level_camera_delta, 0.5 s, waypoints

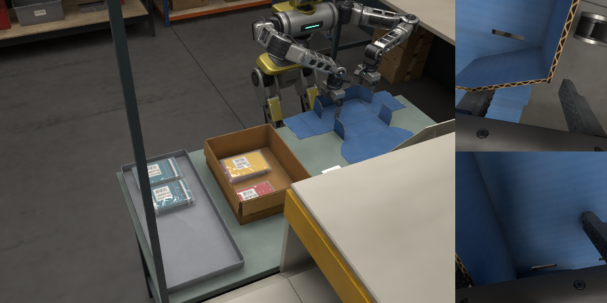R 455 1182 1638, -2 100 4, 41 5 -91, 108. L 636 1172 1752, 0 100 0, -41 0 91, 66. Base. Camera 1200, 0 66 75, 100 0 0

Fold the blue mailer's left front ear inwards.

R498509501504499502501 L450501465500500500465 B500500500
